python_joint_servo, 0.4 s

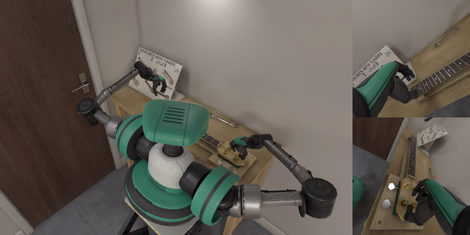R joints 113 56 -113 119 104 -42 -18, 430 -81 946, 1 0 -100, 30 95 0, 15, tips 17 26 106, 17 67 107, 7 44 74, -10 40 66, -21 39 59. L joints 110 103 -83 114 89 -74 11, 417 463 1080, -1 0 -100, -100 1 1, 33, tips 15 -23 124, 23 -71 125, 6 -71 125, -10 -40 66, -21 -39 60. Torso joints 248. Base. Camera -370 -400 1890, 56 51 -65, 68 -73 0
right.servo_j([1.980, 0.980, -1.967, 2.069, 1.818, -0.732, -0.311])
right.gripper.move(0.015)
right.move_thumb(0.017, 0.026, 0.106)
right.move_index(0.017, 0.067, 0.107)
right.move_middle(0.007, 0.044, 0.074)
right.move_ring(-0.010, 0.040, 0.066)
right.move_little(-0.021, 0.039, 0.059)
left.servo_j([1.924, 1.796, -1.441, 1.987, 1.548, -1.294, 0.192])
left.gripper.move(0.033)
left.move_thumb(0.015, -0.023, 0.124)
left.move_index(0.023, -0.071, 0.125)
left.move_middle(0.006, -0.071, 0.125)
left.move_ring(-0.010, -0.040, 0.066)
left.move_little(-0.021, -0.039, 0.060)
torso.move(0.248)
base.move(0.000, 0.000, 0.000)

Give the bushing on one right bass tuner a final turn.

right.servo_j([1.731, 0.802, -1.698, 1.725, 2.193, -1.215, -1.268])
right.gripper.move(0.014)
right.move_thumb(0.017, 0.026, 0.107)
right.move_index(0.017, 0.068, 0.107)
right.move_ring(-0.010, 0.040, 0.067)
left.move_thumb(0.015, -0.022, 0.124)
left.move_index(0.024, -0.071, 0.125)
